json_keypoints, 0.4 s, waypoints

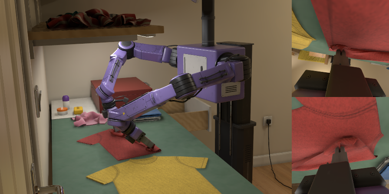R 460 -222 823, -24 2 -97, -7 -100 0, 3. L 408 47 812, -73 2 -68, -3 -100 0, 3. Base. Camera 1120 1484 1398, -43 -88 -22, -89 45 -4
{"right": {"points": [488.2, -224.1, 939.1, 460.5, -210.6, 822.6, 458.9, -233.7, 822.6]}, "left": {"points": [495.8, 44.5, 894.4, 408.0, 35.9, 812.3, 408.7, 59.0, 812.3]}, "base": [0.0, 0.0, 0.000]}

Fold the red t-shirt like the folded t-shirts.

{"right": {"points": [446.8, -224.4, 979.9, 426.5, -211.0, 862.0, 422.8, -230.7, 862.1]}, "left": {"points": [469.0, 45.0, 927.0, 399.4, 37.5, 829.0, 400.1, 57.5, 829.0]}, "base": [0.1, 0.0, 0.000]}
